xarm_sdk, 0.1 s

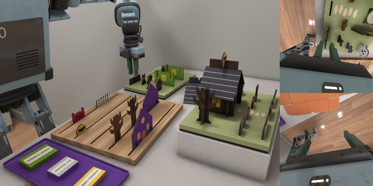R 310 -507 1058, 0 0 -100, 0 -100 0, 110. L 266 435 874, 1 0 -100, 100 2 1, 22. Base. Camera 1026 -334 1235, -63 67 -40, 74 67 -5
right.set_servo_cartesian([309.9, -506.7, 1057.6, 180.0, 0.0, 0.0])
right.set_gripper_position(850)
left.set_servo_cartesian([265.9, 434.7, 873.6, 179.7, 0.0, 91.4])
left.set_gripper_position(169)
base.move(0.0, 0.0, 0.0)

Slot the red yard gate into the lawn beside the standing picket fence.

right.set_servo_cartesian([310.3, -506.8, 1057.1, 180.0, 0.0, 0.0])
left.set_servo_cartesian([274.4, 400.5, 900.6, 180.4, 0.1, 75.9])
base.move(0.0, 0.1, 0.0)
